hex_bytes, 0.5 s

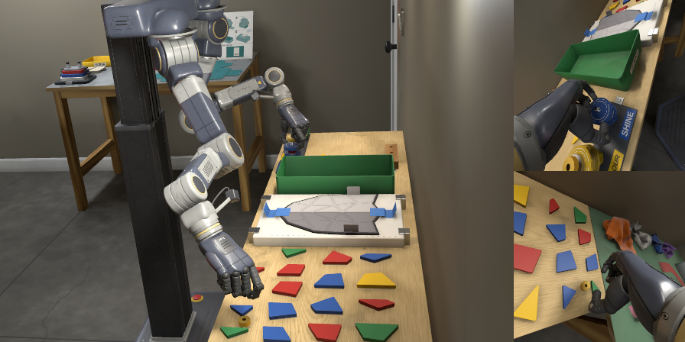R -92 702 1068, 0 100 0, 73 0 -69, 24, tips 16 20 106, 17 74 108, 6 44 74, -10 40 66, -22 39 60. L 59 698 1903, -7 100 -5, -60 0 80, 33, tips 16 -14 110, 16 -79 111, 6 -45 63, -10 -43 56, -22 -41 51. Base. Camera 775, -3 38 93, 100 8 0

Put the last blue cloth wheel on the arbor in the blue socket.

800800800800800800BF78008008008008008008008008008008008008008008007FB802829800800800AD280882C7FE7F97DA7FE800800800800800800800800800800800800
